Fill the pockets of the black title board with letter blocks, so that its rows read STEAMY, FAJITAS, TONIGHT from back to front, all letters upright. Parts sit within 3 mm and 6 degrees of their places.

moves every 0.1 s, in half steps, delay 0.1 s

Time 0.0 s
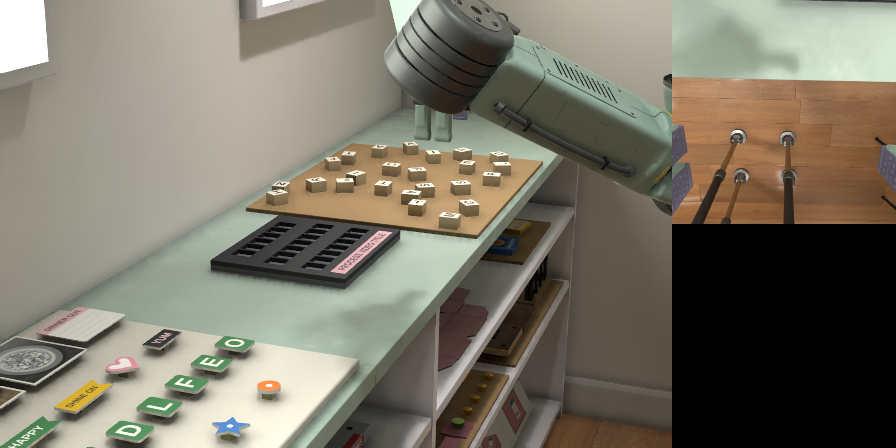C518 R533581597500600500535500594120e524542510

hold
B502498497
B507493489
B514487478
B521480467
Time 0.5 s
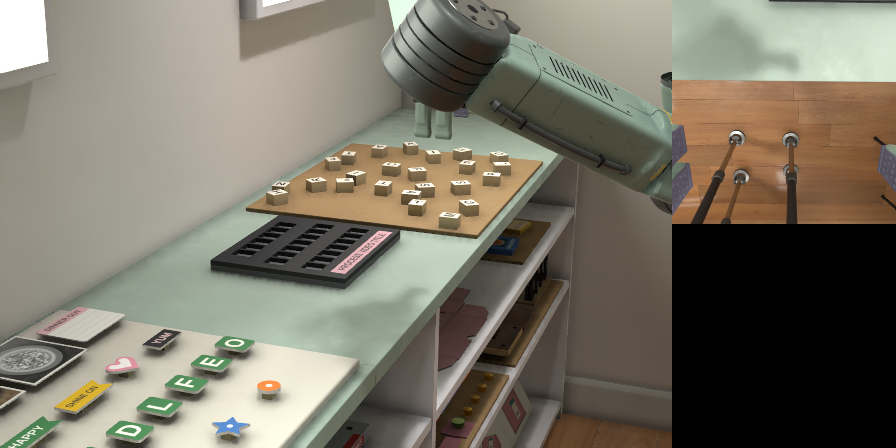C518 R534580601500600500537500593120e523542513

B528473456
B533466447
B537462440
B540458434
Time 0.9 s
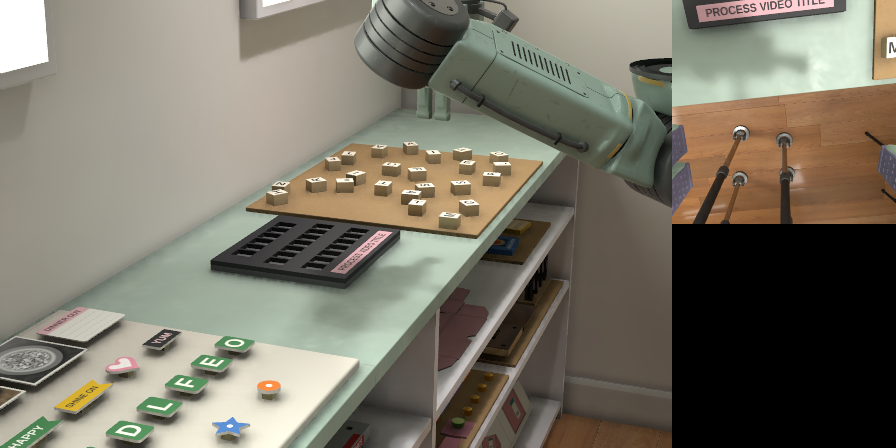C518 R539581632500600500549500587120e518542542

B542456431
B543455430
B543455430
B541457431
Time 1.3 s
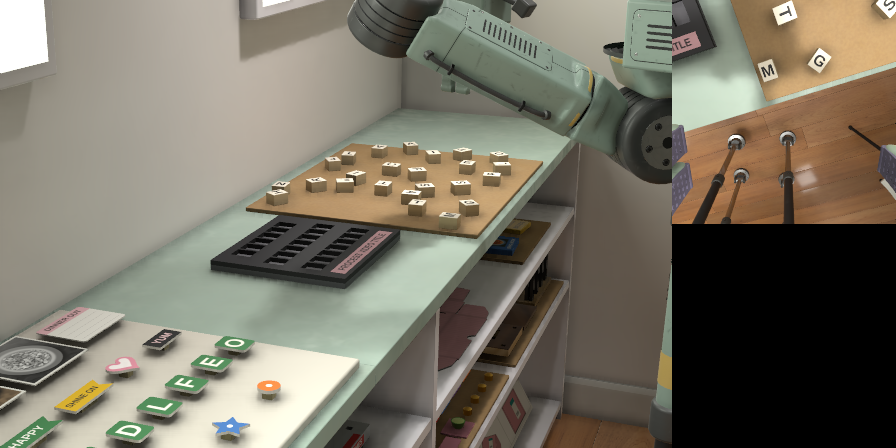C518 R555581677500600500566500575120e516542592

B540458432
B538461438
B533466447
B527473457
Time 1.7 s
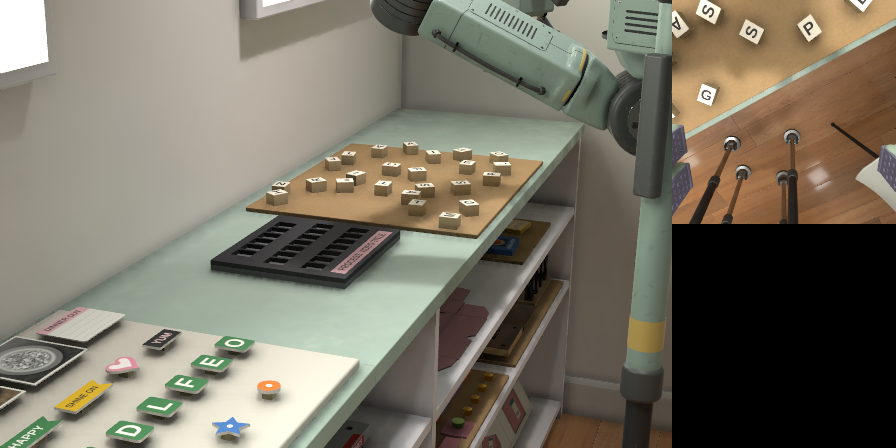C518 R578581714500600500579500562120e524542640

B521479465
B515485475
B508493487
hold
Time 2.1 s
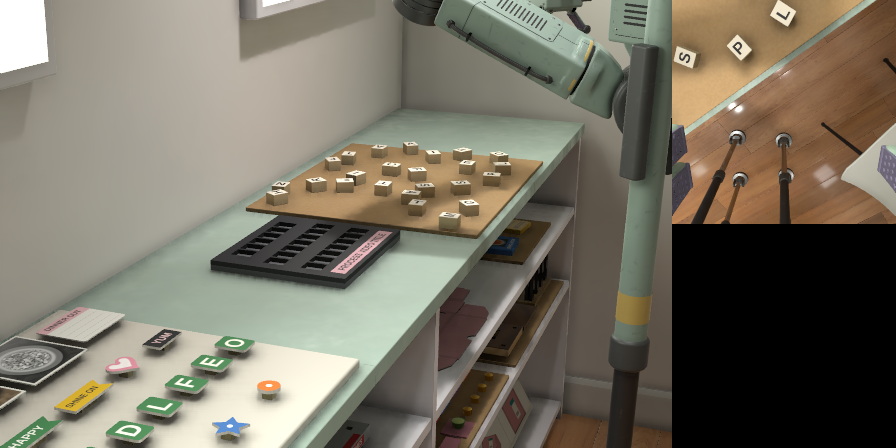C518 R592581731500600500584500554120e532542665

hold
hold
hold
hold
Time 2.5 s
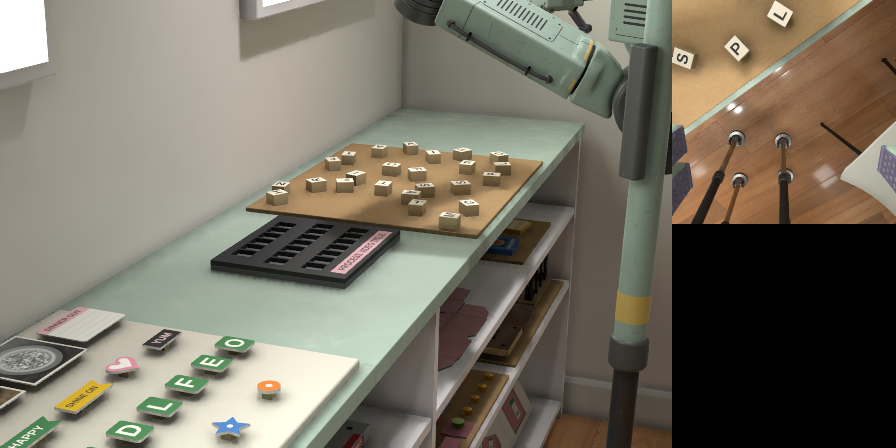C518 R592581730500600500584500554120e533542666

hold
R494504498500488500460
R486512498500474500460
R474522493500448500460
R464532491500426500500e487510466
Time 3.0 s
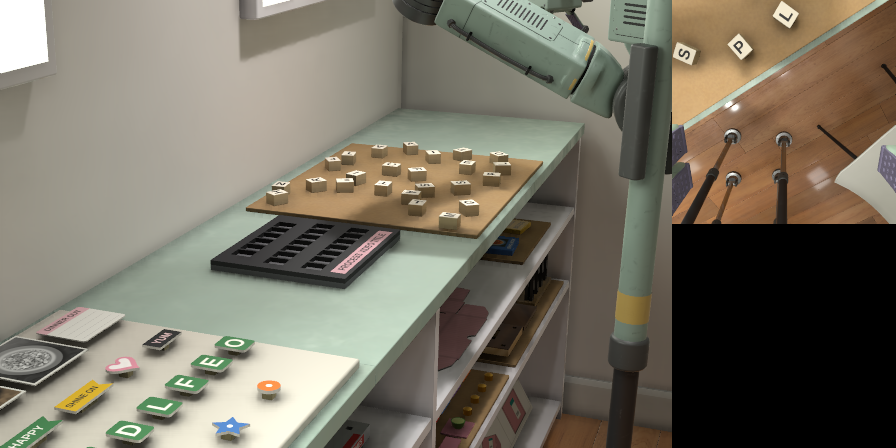C518 R591582730500600500579500561120e532541664

R452544489500406500500e485514458
R446554489500394500500e481522454
R444558487500388500460e483520452
R444560487500388500460e481530456
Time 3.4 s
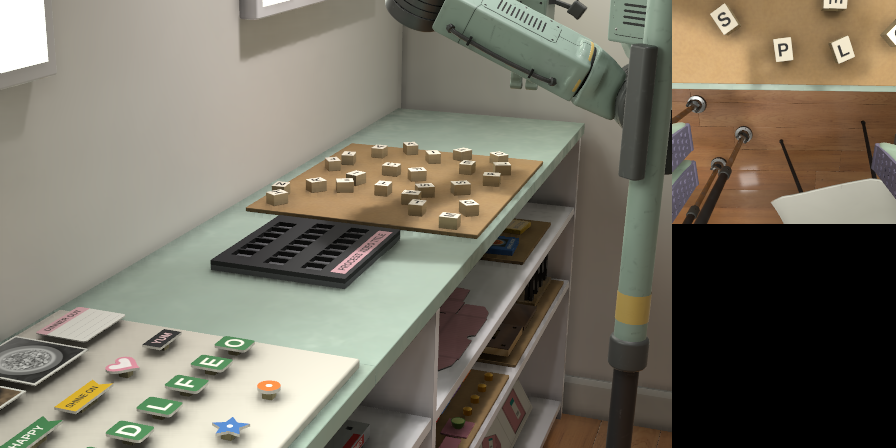C518 R581591728500600500527500596111e529544656

R444560487500386500460e485528458
R442562487500384500460e491516454
R444560487500388502460e489526460
R442562487500386502464e491526462
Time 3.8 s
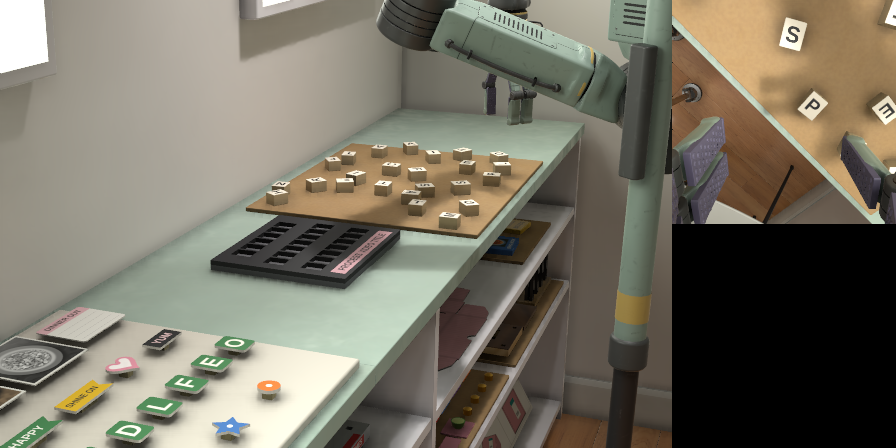C518 R570603725501600500448500586075e526549646

R446562487500388500500e497512462
R448558487500394500500e503496466
R456552489500408502500e501498472
R464542493502430502500e500502480
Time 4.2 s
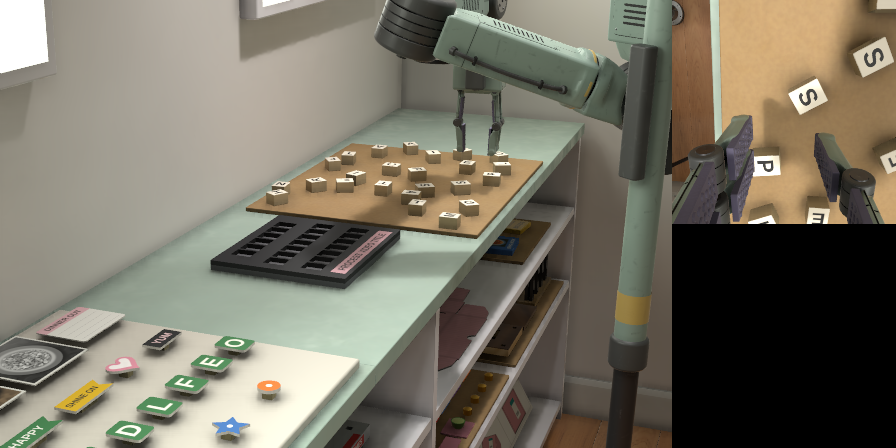C518 R558616722500600499402501522039e526552639

R476530495502450500500e502498486
R486518496500470500500e502496492
R494508498500486500500e502496498
Re500500498
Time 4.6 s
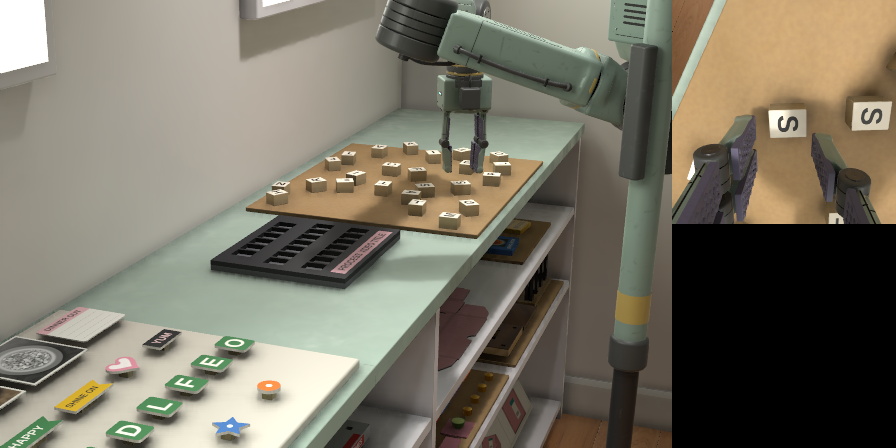C518 R553623721500600500401500483039e526552636

hold
hold
R498510498
R498520498
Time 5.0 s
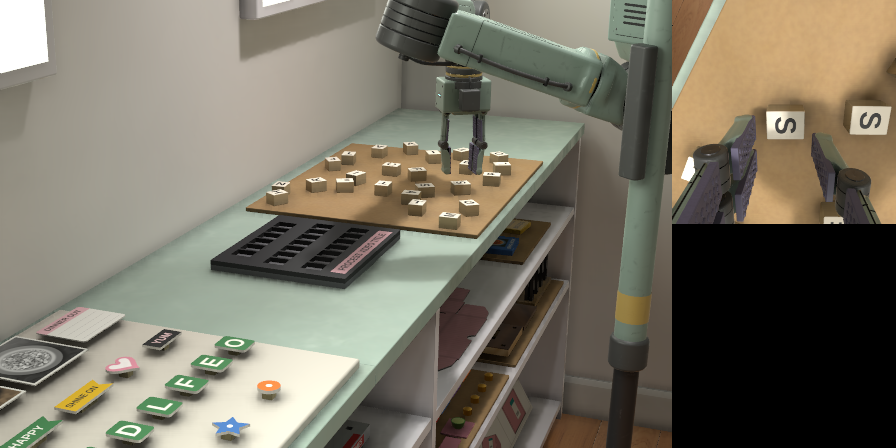C518 R553623721500600500402500481039e526552635

R498526498
R500524500
R500520500
R500514500500498500461
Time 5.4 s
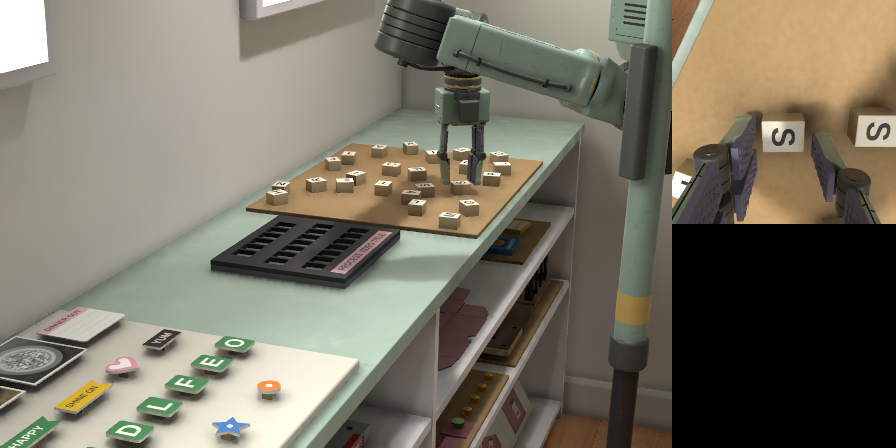C518 R552629721500600500402500481039e525554636

hold
R500502500
hold
hold
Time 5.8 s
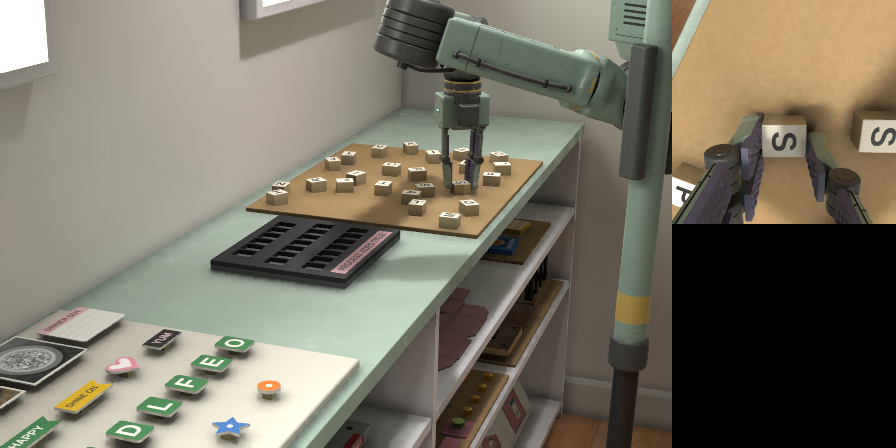C518 R552630721500600500402500480030e525554636

hold
R500498500
R500482500
R498464498
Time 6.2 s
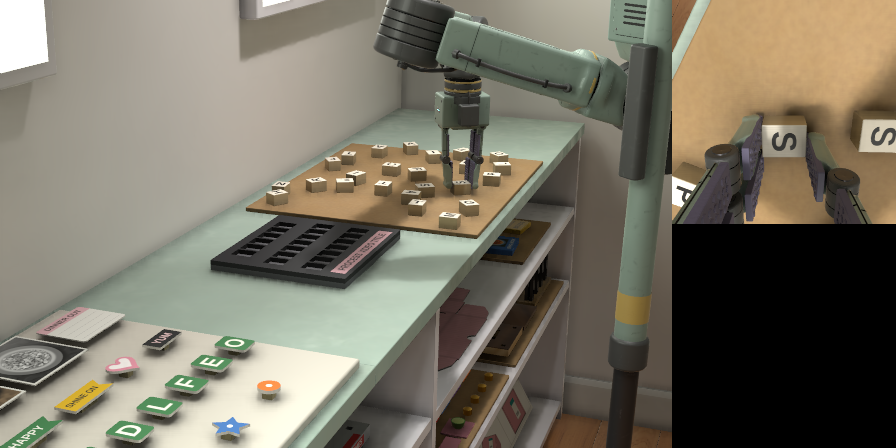C518 R553629721500600500402500481029e525554636

R490456490500502500500
R478460478500504500500
R457470459500508500500
R437478439500512500500
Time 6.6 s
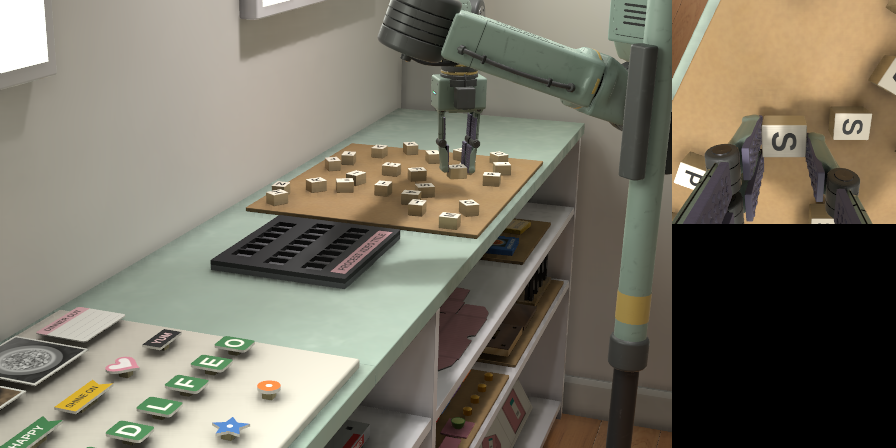C518 R549621718500600500402500483029e526551632

R420490420498516500500
R408496410498518500500
R404502406498518500500
R404502406500518502500
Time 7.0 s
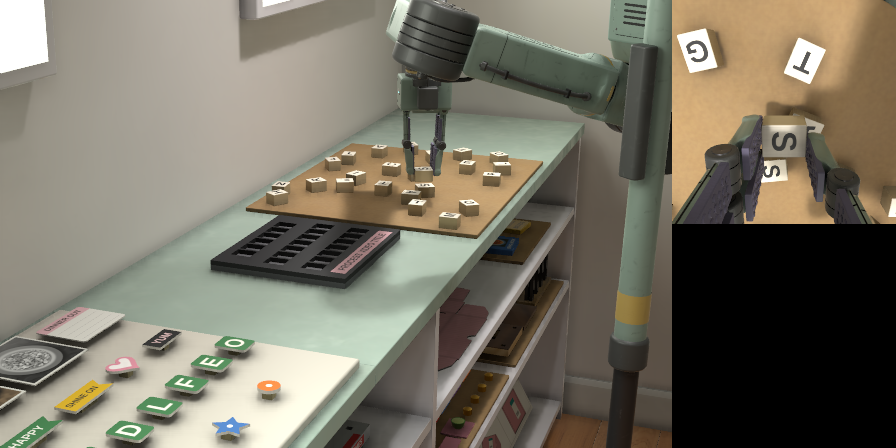C518 R532619701501600500400501494029e530554613

R404500408500518502500
R402500404498518502500
R402500406498518500500
R406502408498518500500
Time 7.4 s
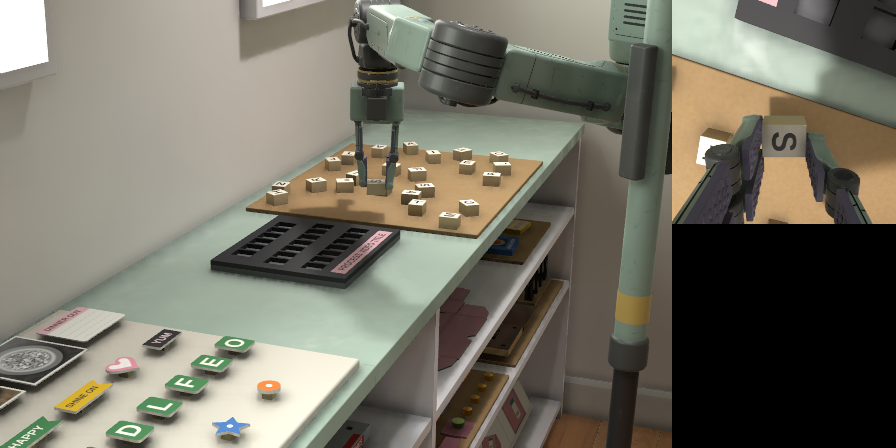C518 R512619681500600500400500507029e537559596

R404502406498518502500
R402502404500518502500
R402502404500518502500
R402504406500518502500
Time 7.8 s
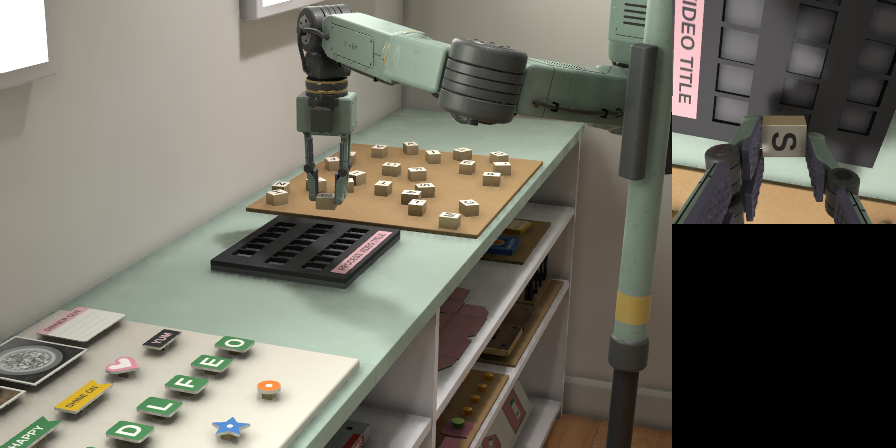C518 R493619661501600501402501520029e543563587

R404508408498518502500
R410510414498518502500
R424512426498514502500
R437512441500512502500
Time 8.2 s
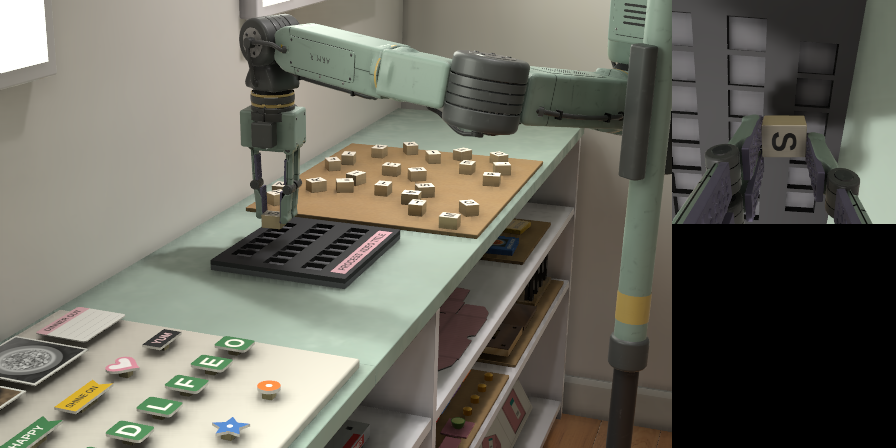C518 R474621642501600500405500532029e543566585

R457510461500508502500
R472506479498506502500
R486504492
hold
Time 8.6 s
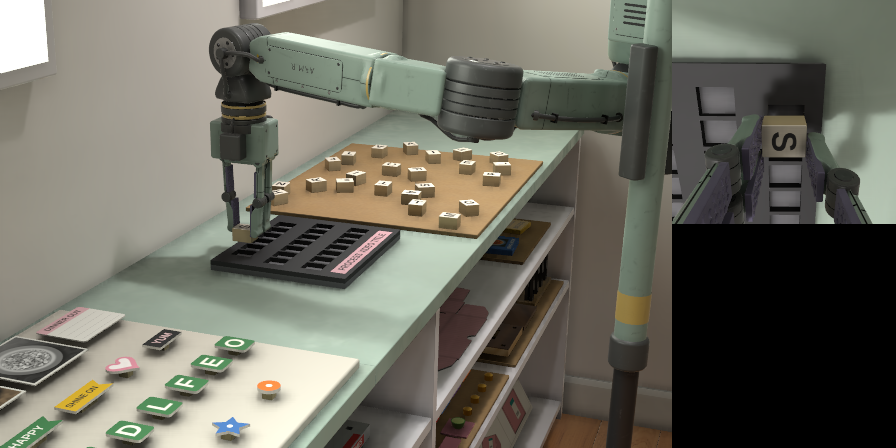C518 R466623634500600500407500538029e542568586

hold
hold
R500516500
R500530500
R500530500
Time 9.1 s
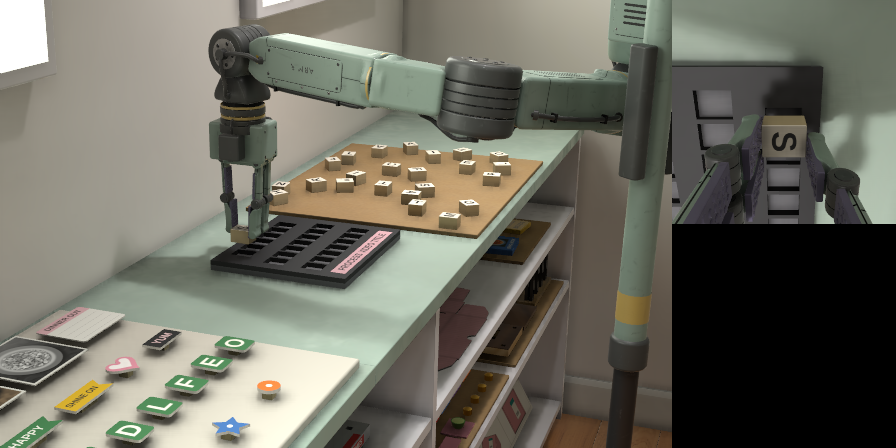C518 R465624634500600500407500538029e542569586

R500518502
R500512500
R500512500
hold
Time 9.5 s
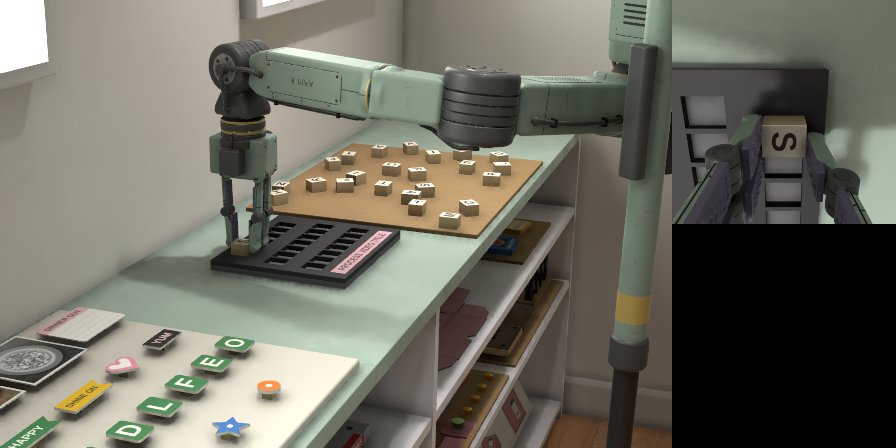C518 R465628634500600500407500537029e542571586

hold
hold
R500502500500500500510
hold
hold
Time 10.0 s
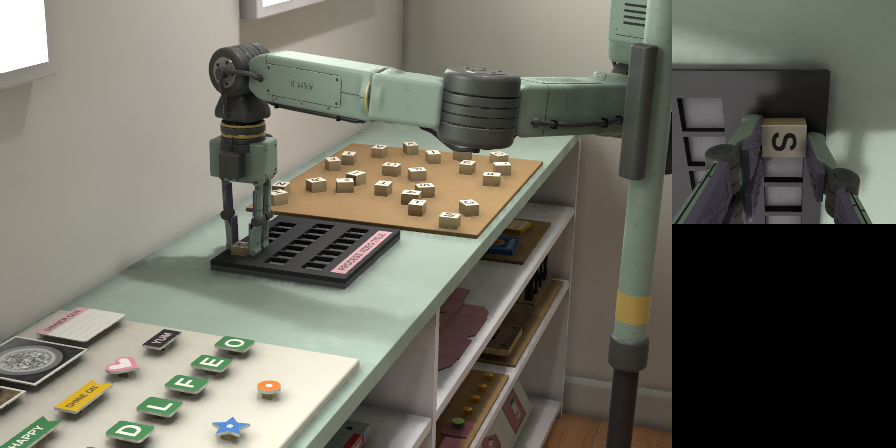C518 R465629634500600500407500537029e542571586

hold
hold
hold
R500492500
R500478500
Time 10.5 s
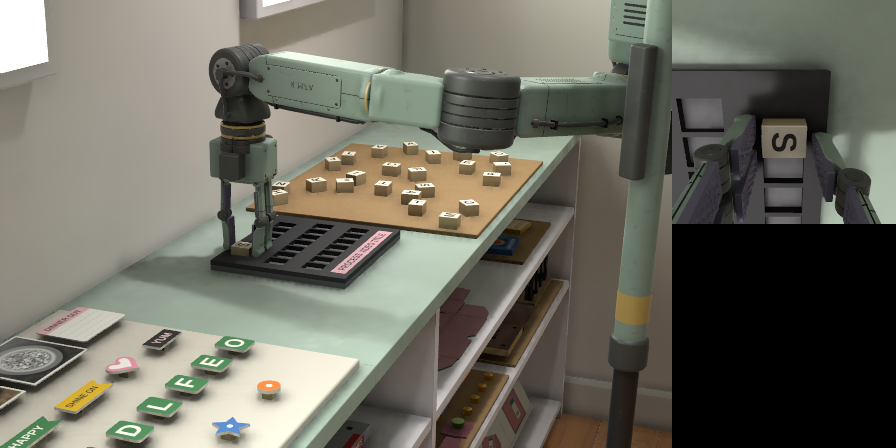C518 R465630634500600500407500537039e542572586

R506466504500504500500
R516464512500510500500
R533470527500520500500
R553476543500534500500
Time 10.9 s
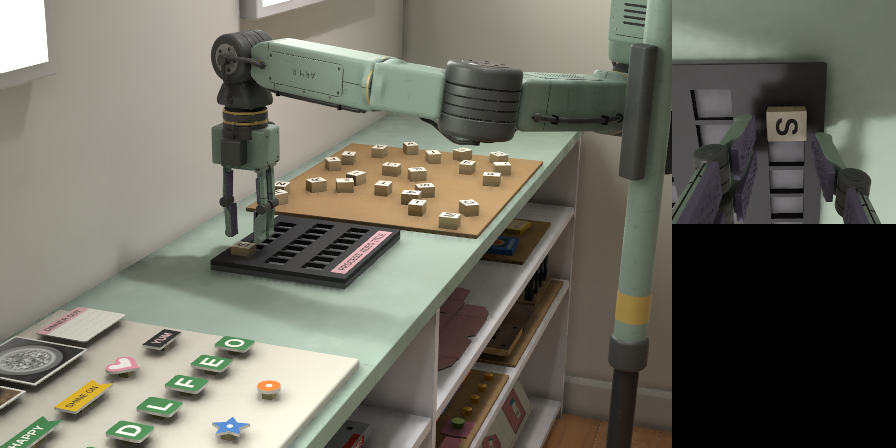C518 R467624635500600500408500540039e542569586

R573486560500546498500
R588492570500556498500
R594498574500560498500e506510490
R596500578502562498500e502512494
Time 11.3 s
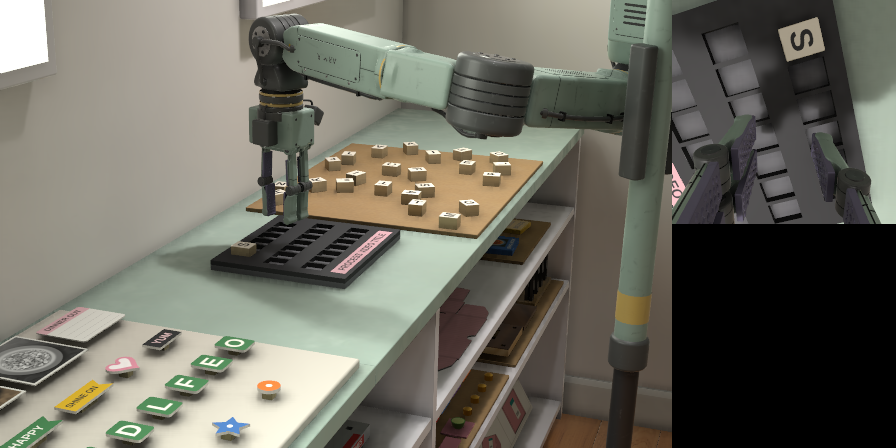C518 R481620647500600499425500566039e545567583

R596502578502562498500
R600502580500564498500
R598502580500564498500
R596504578500562498500
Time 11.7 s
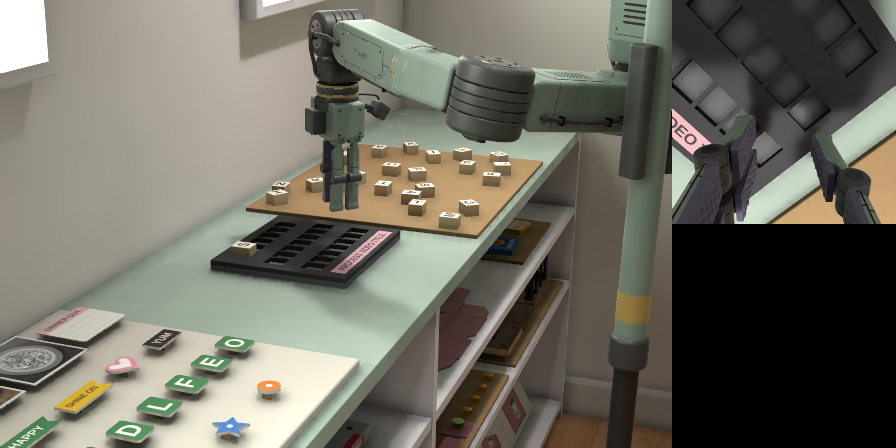C518 R501620663499600500462500592039e544568584

R596508576500562498500
R596510576502560498500
R585514568502554498500
R573516558500546498500
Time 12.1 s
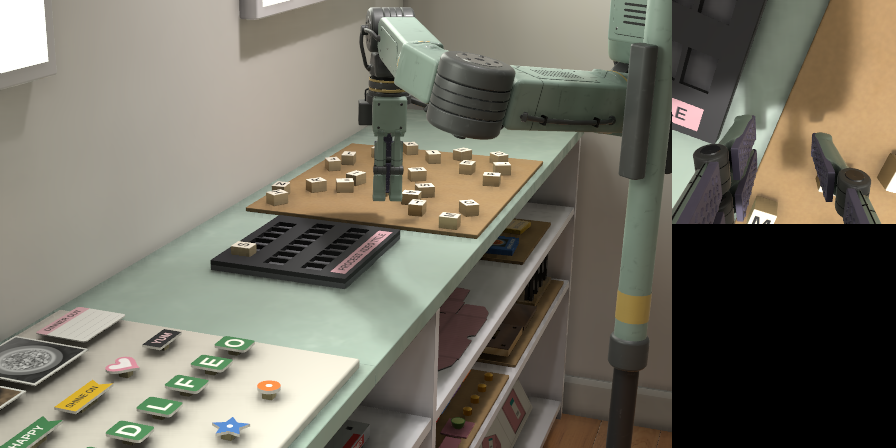C518 R521622679499600500504501600039e539568591

R551514541500532498500
R531508527502520498500
R518504514502512498500
hold
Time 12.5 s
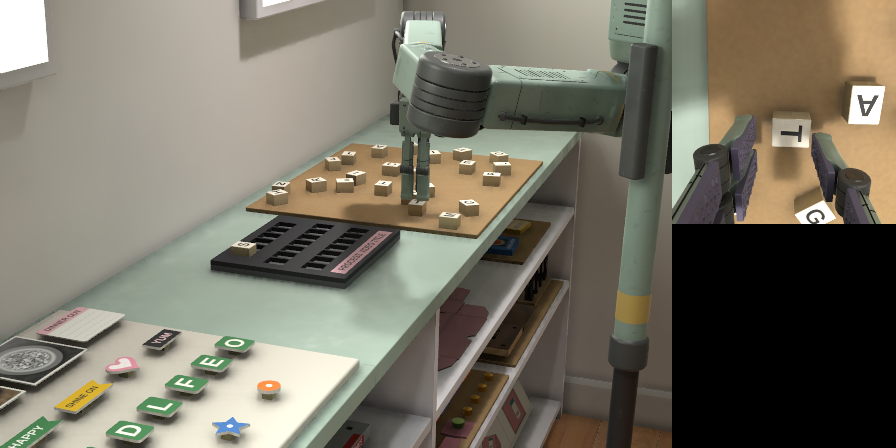C518 R533624688500600500530500595039e533570598

hold
R498500500500500500500
hold
R500508500
R500524500
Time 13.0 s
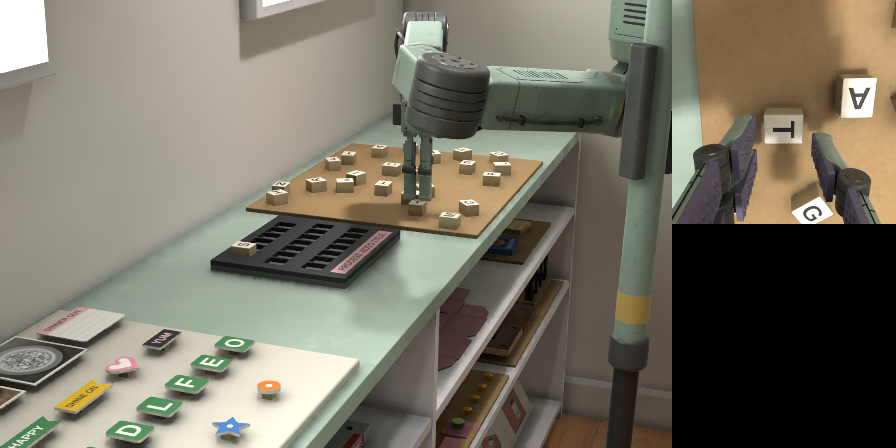C518 R533625689500600500532500595039e533570598

R500530500
R500524500
R500512500500500500461
hold
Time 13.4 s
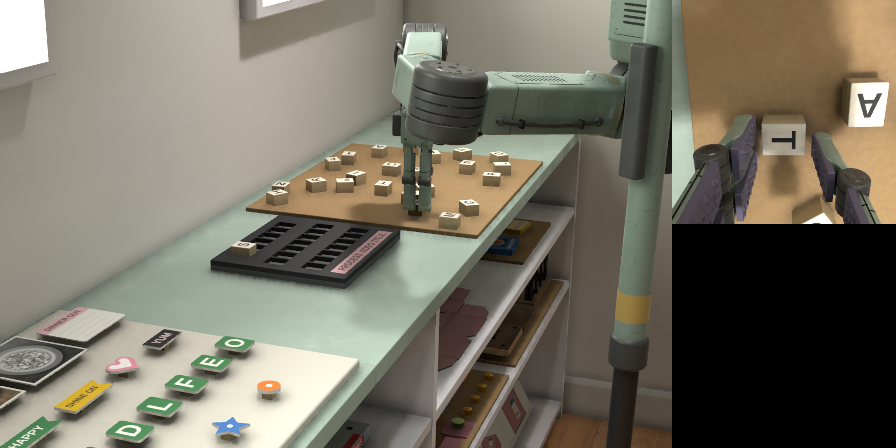C518 R533629689500600500532500595039e533572598

hold
hold
hold
hold
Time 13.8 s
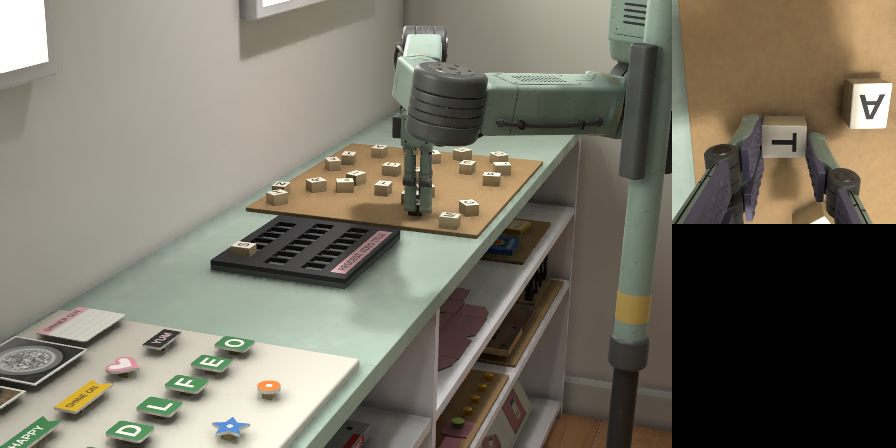C518 R533630689500600500532500595029e533573598

hold
hold
R500490500
R500472500
